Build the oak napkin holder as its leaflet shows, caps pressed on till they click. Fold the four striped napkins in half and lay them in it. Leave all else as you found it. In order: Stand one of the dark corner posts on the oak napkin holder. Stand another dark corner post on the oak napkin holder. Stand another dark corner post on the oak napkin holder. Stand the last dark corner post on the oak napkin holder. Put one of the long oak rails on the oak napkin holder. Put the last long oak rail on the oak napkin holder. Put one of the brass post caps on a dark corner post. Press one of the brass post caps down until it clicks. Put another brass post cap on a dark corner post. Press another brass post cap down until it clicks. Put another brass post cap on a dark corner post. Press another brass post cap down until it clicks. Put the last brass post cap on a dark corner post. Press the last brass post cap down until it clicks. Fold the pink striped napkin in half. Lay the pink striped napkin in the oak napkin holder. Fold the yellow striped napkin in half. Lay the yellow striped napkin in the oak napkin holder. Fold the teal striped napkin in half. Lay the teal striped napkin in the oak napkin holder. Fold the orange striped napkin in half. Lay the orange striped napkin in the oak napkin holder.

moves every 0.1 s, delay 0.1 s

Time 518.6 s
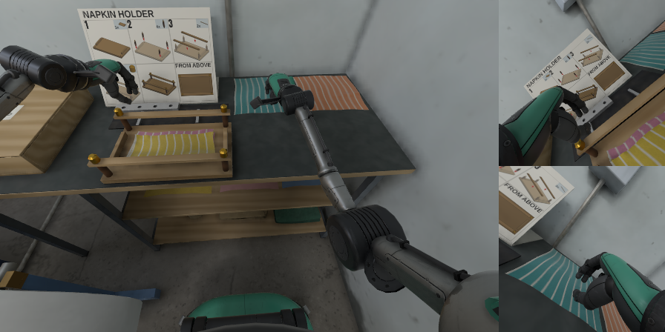C553 R520602404491584554488445583020t515529624i524564625m506565625r490540566l478539560e550587278 L416582374504595531491531405018t515470624i524437625m507437625r490460566l479461560e386559257 E496544

hold
hold
Rt505493501i498505500m498505500
Rt507481501
Rt506480502i498505500m498505500
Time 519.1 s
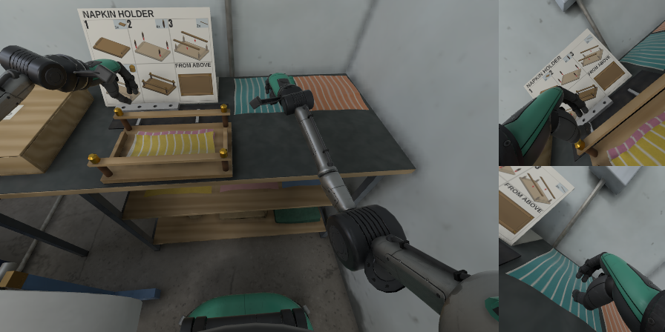C553 R520602404492584554488445583026t517526625i523567625m506567625r490540566l478539560e550587278 L416582374504595530491531405018t515470624i524437625m507437625r490460566l479461560e386559257 E496544

Rt505478500i498506500m499506500
Rt505480499i499506500m499506500
Rt506482498i500506500m500506500
Rt506485497i500505500m500505500
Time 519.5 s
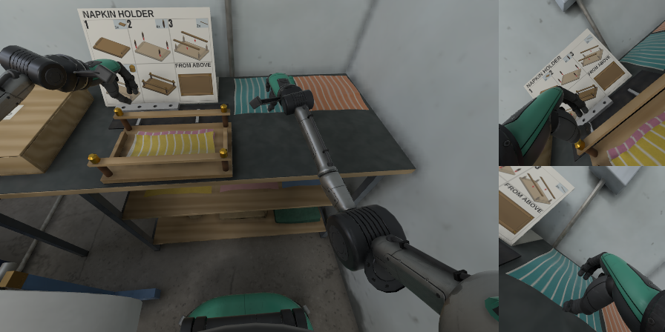C553 R520602404492584554488445583055t523503625i521573625m504573625r490540566l478539560e550587278 L416582374504595530491531405018t515470624i524437625m507437625r490460566l479461560e386559257 E496544

Rt506486496
Rt507487495
Rt506489495
Rt507490495
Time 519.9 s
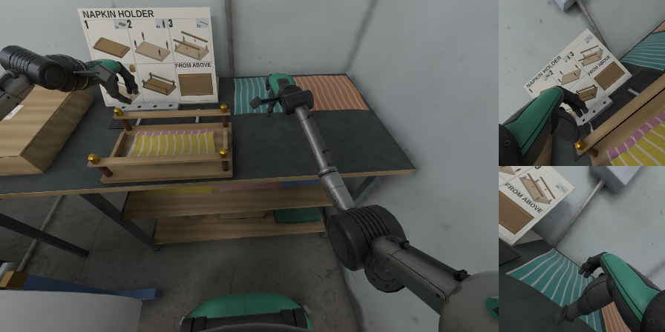C553 R520602404492584554488445583081t532482621i521578625m504578625r490540566l478539560e550587278 L416582374504595530491531405018t515470624i524437625m507437625r490460566l479461560e386559257 E496544

Rt506494496
Rt506496497
Rt507497497
hold
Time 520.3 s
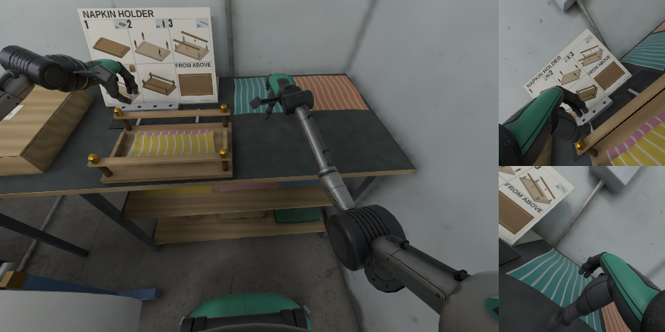C553 R520602404492584554488445583088t540475616i521578625m504578625r490540566l478539560e550587278 L416582374504595530491531405018t515470624i524437625m507437625r490460566l479461560e386559257 E496544

Rt507500498
Rt508500498
Rt508500498
Rt507500498
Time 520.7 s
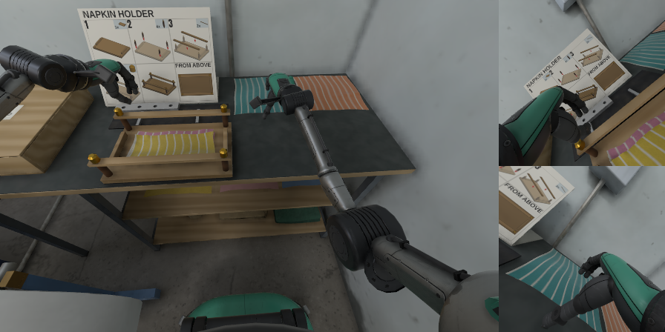C553 R520602404492584554488446583087t549476614i521578625m504578625r490540566l478539560e550587278 L416582374504595530491531405018t515470624i524437625m507437625r490460566l479461560e386559257 E496544

Rt508498496
Rt509497495
Rt509498495
Rt509498494 Lt500503500i500496500m500496500
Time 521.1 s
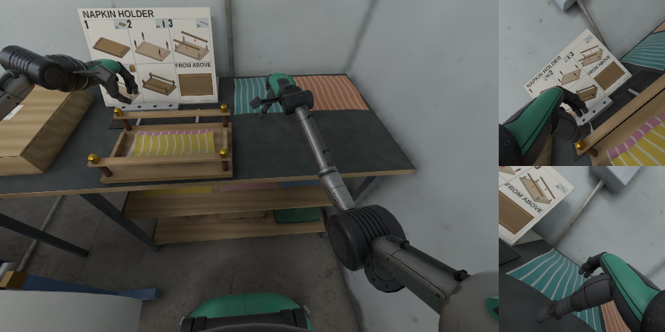C553 R520602404492584554488446583085t560478611i521578625m504578625r490540566l478539560e550587278 L416582374504595530491531405018t515470624i524437625m507437625r490460566l479461560e386559257 E496544

Rt509498494 L501499497501500500500t500509500i500491500m500491500
Rt508499495 L503498494t500514500i500486500m500486500
L505497490502500500500t500513500i500487500m500487500
Rt507501496 L506495486503500500500
